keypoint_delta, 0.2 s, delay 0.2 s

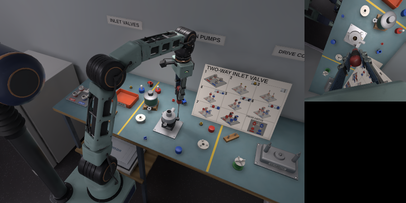R 115 624 739, 0 100 1, -30 -1 96, 31. Base. Camera 868, -1 68 74, 100 2 0

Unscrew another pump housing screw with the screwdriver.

R502503499504500539497500456 B500500500
